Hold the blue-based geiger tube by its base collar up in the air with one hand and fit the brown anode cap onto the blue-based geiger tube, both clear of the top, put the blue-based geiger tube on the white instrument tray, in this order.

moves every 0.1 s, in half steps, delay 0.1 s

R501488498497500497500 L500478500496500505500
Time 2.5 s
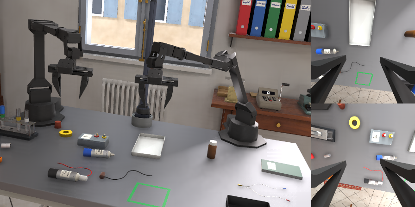C516 R430580524499600502600501497066 L508581518502600501600498496066

R510492488495500496500 L507478498
R524502474493502496492 L518482497496500507494
R546518449489504495500 L540488493498498508500
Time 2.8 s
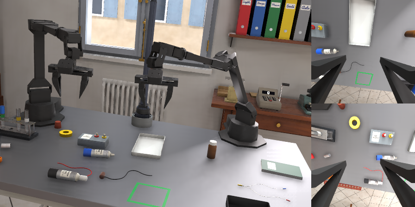C516 R431580523499600501600501497062 L508581518502600502600498496066

R568532424484506491494 L562492487497496512488
R583542407480506490500 L581498478494492513500
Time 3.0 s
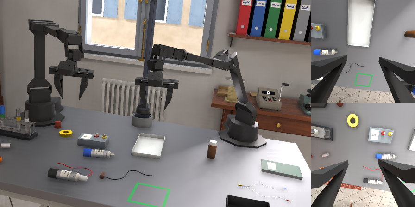C516 R434583519500600500600500495054 L510583518502600502600498496056

R590546397479506488494 L591508472494492515495
R593546394479506488500 L596514472494492515500
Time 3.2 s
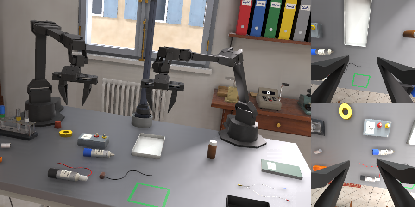C516 R440587513502600495600498494048 L517585516500600502600500498050

R594546392479506488494 L596520472496492515494
R594546390479506488500 L595520473496492513500
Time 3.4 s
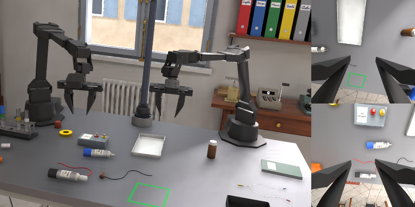C516 R446592505504600491600495492042 L524589514498600501600502499045

R594544390479506488494 L595522473494492513495
R594548392477506487500 L597522474494492513500
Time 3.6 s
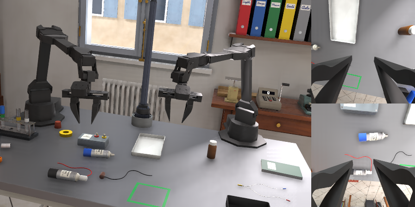C516 R453598496506599487599493490036 L531592512495600502600505502039

R593552394477508487500 L597522474494492513496
R583562407479506488500 L593520475494492513500
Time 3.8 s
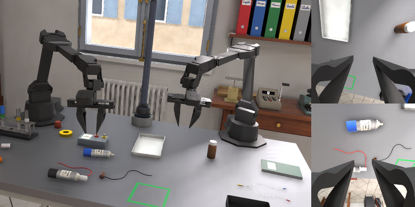C516 R459603488508598482599490489034 L539596510493600501600507503034

R564574429482506491500 L584514476495492511500
R543570452484504491500 L566508480495492511500
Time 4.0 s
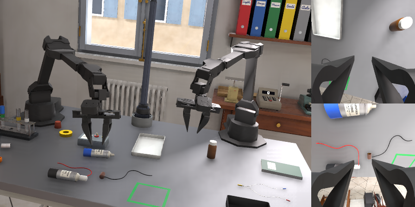C516 R465610481510597477598487487034 L546599508491600501599509506034

R525554470 L548500487
R516528482 L528492491
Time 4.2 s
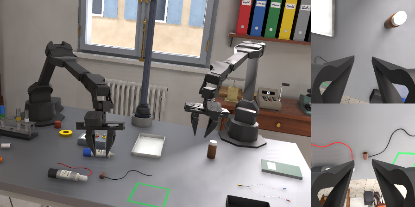C516 R468617478511596474598485486034 L552602507489599501599510508034

R509512492495502496500
R506498495
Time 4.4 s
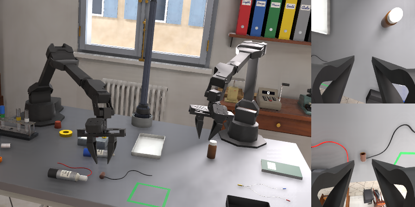C516 R469620477512595473598484487034 L554603506489599501599511509034

hold
L501478496
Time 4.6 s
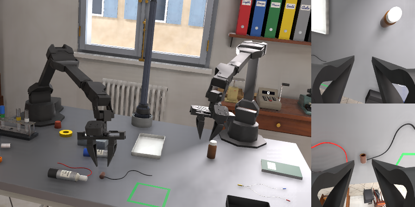C516 R469621476512595473598484486034 L554603506489599501599511509034

R507490492495498496500
R507500481493496496500
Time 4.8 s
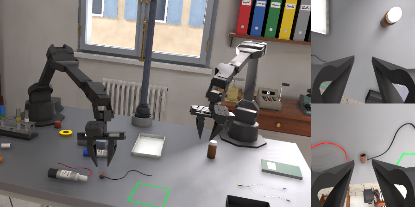C516 R469621476512595472598484486034 L554603506489599501599511508034

R509510478493494494500
R506520479
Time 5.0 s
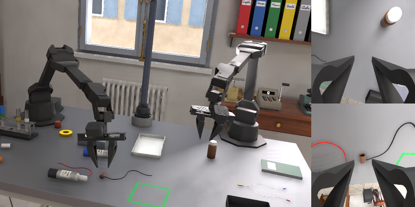C516 R470623476513595472598483488034 L554603506489599501599511508034

R504516480
R501510482495500496500
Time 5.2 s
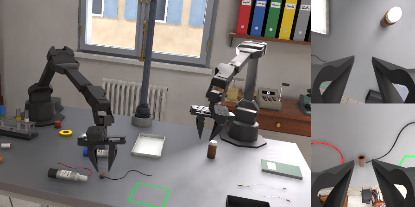C516 R470626475514595472598483489034 L554603506489599501599511508034

R502502486
hold
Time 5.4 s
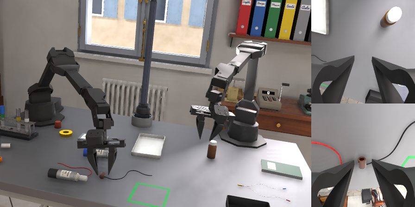C516 R470628474514595471598482489034 L554603506489599501599511508034

hold
R500486492496500499466
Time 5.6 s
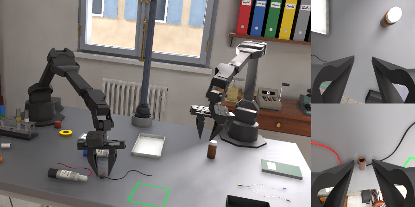C516 R470628474514595471598482489034 L554603506489599501599511508034

hold
hold
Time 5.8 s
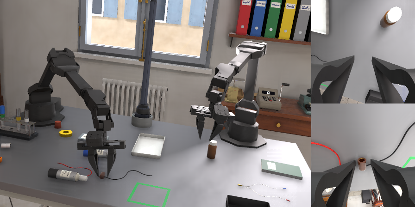C516 R470628474514595471598483489020 L554603506489599501599511508034

hold
hold
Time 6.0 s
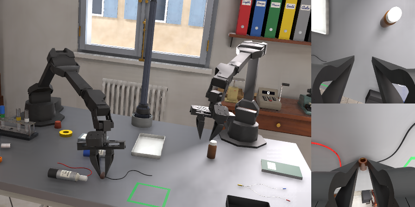C516 R470629474513595471598483489015 L554603506489599501599511508034

hold
R502470499
R507454506
R522430523495500496500
R547408541495498496500
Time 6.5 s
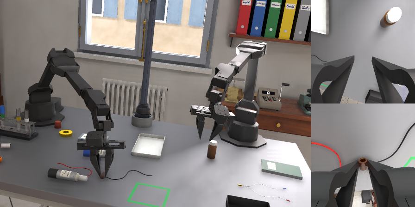C516 R469629474513595472598483489015 L554603506489599501599511508034

R581406559493494494500
R608422573493492494500
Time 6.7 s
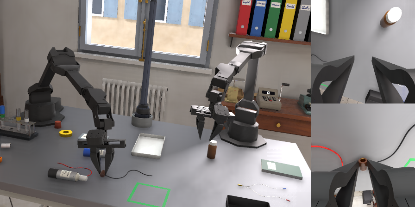C516 R471626478512596473598485488015 L554603506489599501599511508034

R623440577492490493500
R627454579492490493500
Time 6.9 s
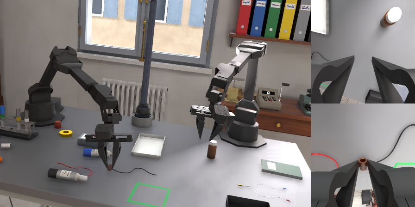C516 R479623484512596473598485490015 L554603506489599501599511508034

R623468577493490494500
R616480575495492494500
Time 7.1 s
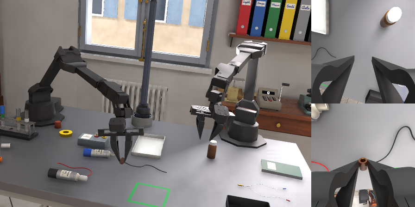C516 R488621490514595472598484493015 L554603506489599501599511508034

R606486566495494494500
R590494555495494496500
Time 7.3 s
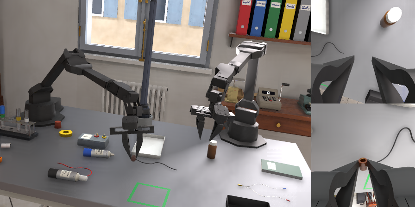C516 R497621497515595472598483495015 L554603506489599501599511508034

R568498538
R546496520
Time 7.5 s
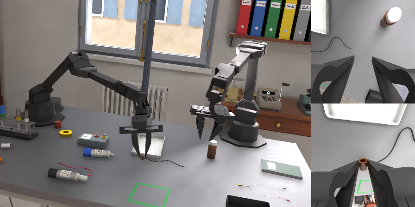C516 R503623502515595472599484497015 L554603506489599501599511508034

R527488506
hold
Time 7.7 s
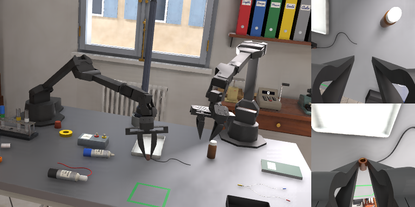C516 R506625504514595472599484498015 L554603506489599501599511508034

hold
hold
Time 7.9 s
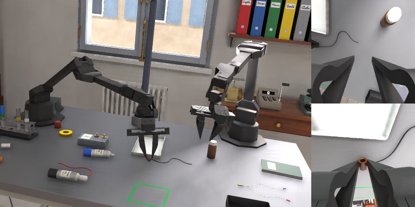C516 R506625504514595472599484497015 L554603506489599501599511509034

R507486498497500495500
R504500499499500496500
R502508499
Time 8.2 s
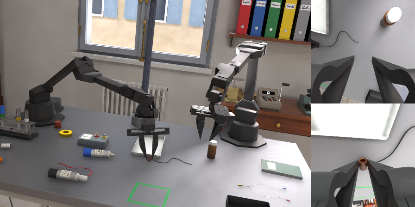C516 R507626504515595472599484497015 L554603506489599501599511509034

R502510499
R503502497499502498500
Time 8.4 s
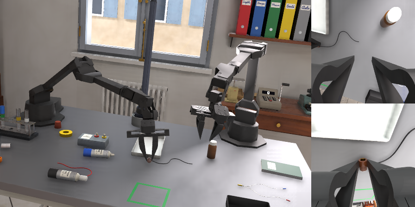C516 R506628504515595473599484498015 L554603506489599501599511509034

hold
hold
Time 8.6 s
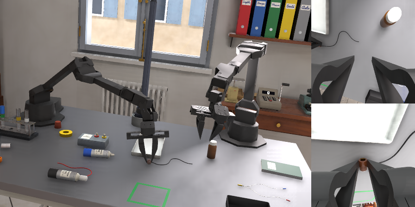C516 R507628504515595473599484497015 L554603506489599501599511509034

R503490497499500498518
hold
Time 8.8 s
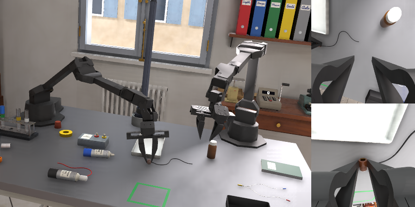C516 R506629504515595473599484497019 L554603506489599501599511509034

hold
hold
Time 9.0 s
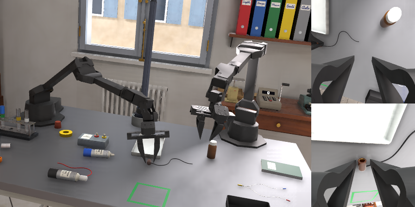C516 R507629504516595472599483498033 L554603506489599501599511509034

R496486493
R498464493499502498500 L494480492
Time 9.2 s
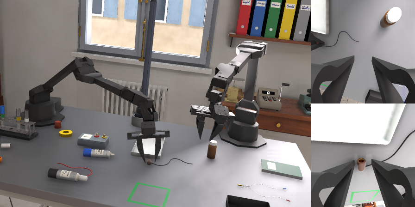C516 R507629504516595472599483498033 L554603506489599501599511509034

R497438495497500497504 L486480490
R486410498496494499500 L474480488493500504500
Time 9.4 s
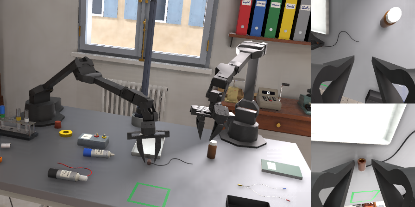C516 R507629505514595473599484497036 L554603506489599501599511509034

R473384500496486501500 L460480486
R458380500496474501500 L446484491
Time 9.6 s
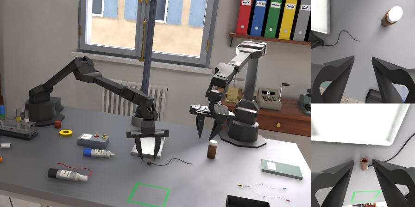C516 R505625506513596474599487501037 L553602506488599500599512509034

R444398498497466503500 L436486492495502503500
R435424496498462508500 L431490493
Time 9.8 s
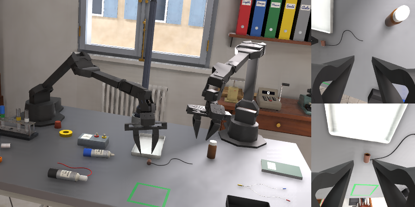C516 R501619507513596475599489510037 L548602505488599500599512509034

R431438494498460508503 L429492492
R430440496498458508500 L429494492495502503500
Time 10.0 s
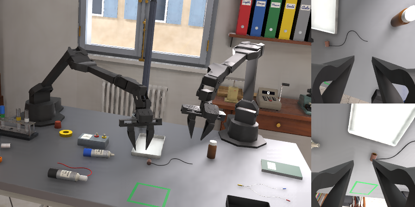C516 R495618507511597478598494521039 L544603505488599500599512508034

R432440499498458506500 L429494492
R433440501500456506500 L429492492
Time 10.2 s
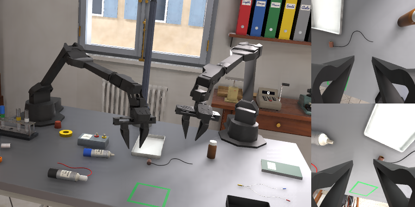C516 R490616507510597480594497533040 L539604505488599499599512508034

R433444501500456506500 L429492492494502505500
R433446501500456506500 L429490492
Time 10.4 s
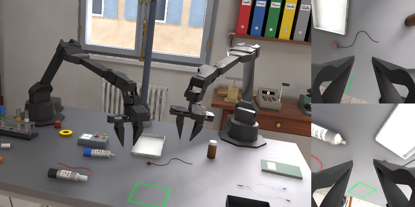C516 R484615508509598483589500545040 L534604505488599499599512508034

R432446499501458504503 L427490493
R430448498501458504500 L426490495497502503500
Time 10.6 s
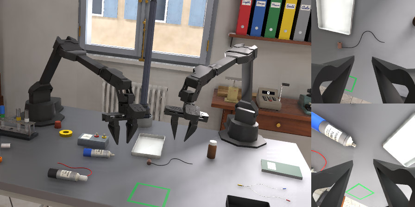C516 R479613508508599485583502556040 L529605505488599499599512507034

R428450498503456505504 L424488495
R426452497503456505500 L426490495
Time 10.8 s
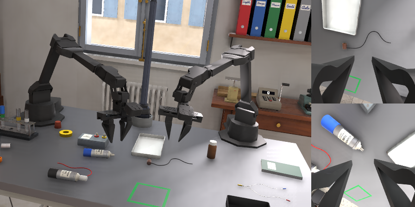C516 R474612508507599488575503566044 L524606505488599499599512507034

R428454498503456503500 L428490496496502505500
R428454498502456501500 L433498495
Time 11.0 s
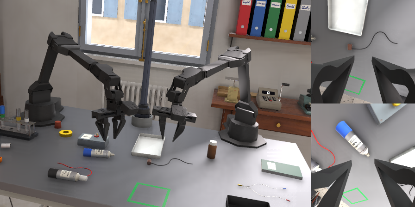C516 R468611509505599491565503576044 L519606505488599500599512506034

R430454498502456501500 L435504496494502505500
R434462498502456501500 L443512494494502505500
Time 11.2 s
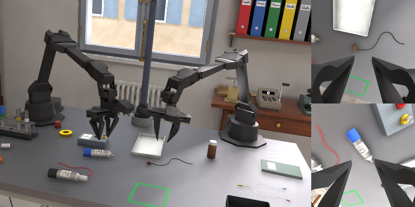C516 R462610509505600494555503584044 L515608504488599499599512506034

R442472498504456501500 L452518494
R452490501506456500500 L464524496496502505500
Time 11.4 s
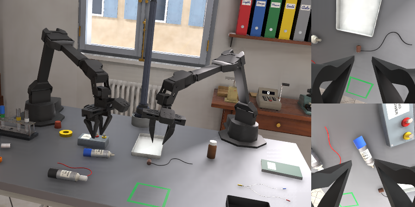C516 R457609509504600496544502590044 L511611505488599499599512505034

R462506501506456500500 L476528497497502503500
R473520500506458500500 L484526499
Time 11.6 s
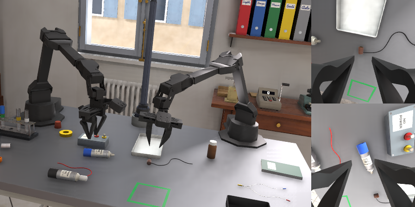C516 R454611509503600500532499595044 L510614504488599499599512505034

R484530499504460499500 L489522503499502504500
R492530498504468499500 L492514506499502502500
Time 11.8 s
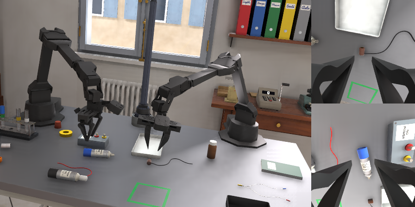C516 R452613509502600502520498598044 L509617504488599499599512505034

R496528499502476499500 L494508505
R499514498
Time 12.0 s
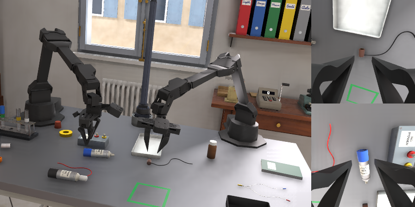C516 R452617510502600504512496599044 L509618504488599499599512505034

hold
hold
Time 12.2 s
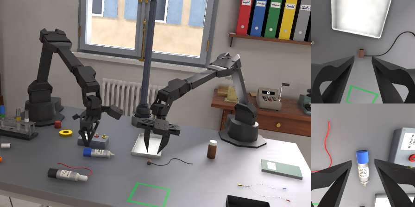C516 R452618510502600504510496599044 L509619505488599499599512505034

L493490502
R499496496 L491492502
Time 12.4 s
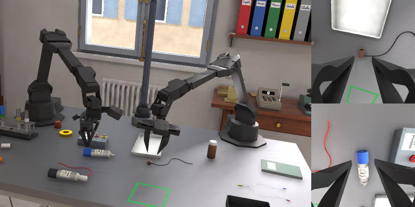C516 R452618510502600504510496599044 L509619505488599499599512505034

R501510496496500499500 L482498497498506506500
R501528496492498498500 L473510494498510508500
